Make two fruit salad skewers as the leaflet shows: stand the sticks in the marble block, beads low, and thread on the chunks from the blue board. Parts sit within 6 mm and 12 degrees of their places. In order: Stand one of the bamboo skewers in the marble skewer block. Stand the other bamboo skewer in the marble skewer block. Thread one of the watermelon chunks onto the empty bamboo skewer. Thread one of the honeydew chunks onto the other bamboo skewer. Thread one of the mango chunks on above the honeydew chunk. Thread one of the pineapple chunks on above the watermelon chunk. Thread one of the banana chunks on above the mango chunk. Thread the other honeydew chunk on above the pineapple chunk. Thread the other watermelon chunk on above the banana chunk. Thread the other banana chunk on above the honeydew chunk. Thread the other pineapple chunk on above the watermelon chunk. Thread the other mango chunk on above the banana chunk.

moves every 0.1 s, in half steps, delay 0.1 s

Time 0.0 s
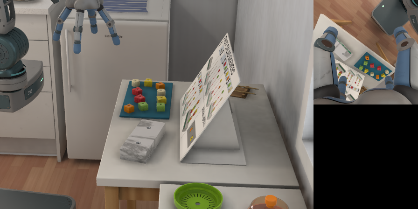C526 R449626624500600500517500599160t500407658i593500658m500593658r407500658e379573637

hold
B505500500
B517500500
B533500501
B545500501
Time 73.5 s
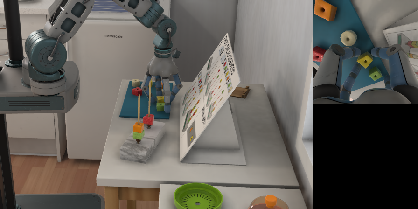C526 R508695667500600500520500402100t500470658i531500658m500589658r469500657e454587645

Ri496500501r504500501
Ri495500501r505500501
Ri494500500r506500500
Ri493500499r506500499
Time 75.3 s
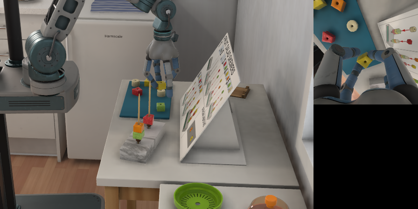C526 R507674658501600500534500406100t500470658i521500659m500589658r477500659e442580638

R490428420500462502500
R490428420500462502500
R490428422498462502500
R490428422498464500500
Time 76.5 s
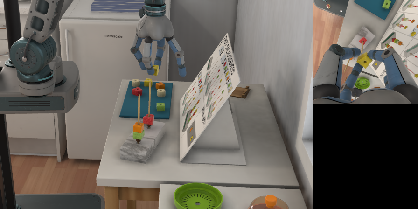C526 R500643605500600501594500465100t500470658i521500659m500589658r477500659e430578622

hold
R500502500500500500500
hold
hold
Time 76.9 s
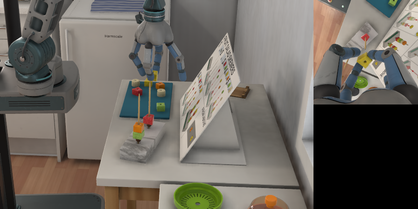C526 R500645604500600500595500469100t500470658i521500659m500589658r477500659e430578622

R495500511498500500500
R491502521
R492506519
R495510511
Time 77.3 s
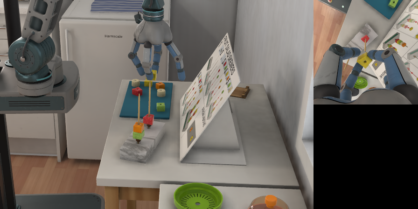C526 R499645606500600499595500469100t500470658i521500659m500589658r477500659e428577624

R498516504
R498524502
R498532502
R500538504
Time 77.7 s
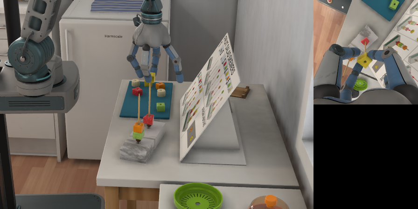C526 R498650607500600499595500469100t500470658i521500659m500589658r477500659e428577624

R499548506
R497558506
R498562504
R500562502
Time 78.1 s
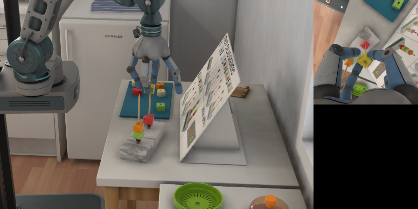C526 R498661608500600499595500468100t500470658i521500659m500589658r477500659e430578623

R500562502
R500560500
R500546500
R500530500
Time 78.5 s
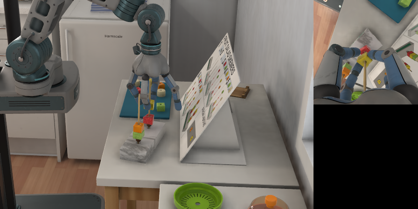C526 R498674608500600500595500469100t500470658i521500659m500589658r477500659e433580623

hold
R500504500
hold
hold
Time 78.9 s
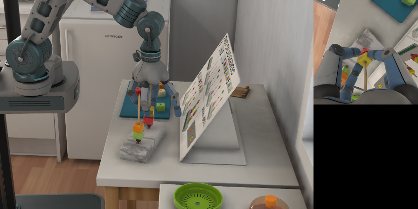C526 R498677608500600499595500469100t500470658i521500659m500589658r477500659e434581623

Ri504500500r495500500
hold
Ri504500500
Ri504500500r496500500
Ri504500500r496500500
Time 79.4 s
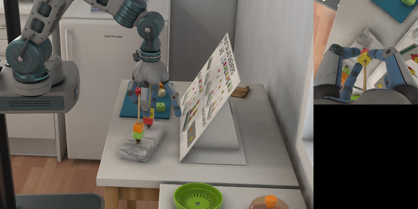C526 R498677608500600499595500469100t500470658i524500659m500589658r473500659e434581623

Ri504500499r497500499
Ri504500499
Ri504500499
Ri502500499
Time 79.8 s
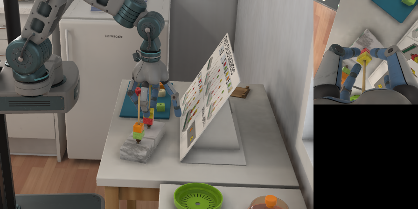C526 R498677608500600499595500469100t500470658i529500658m500589658r470500658e434581623

hold
hold
R500470500t500501500i499500500m500489500r502500500
R500438500
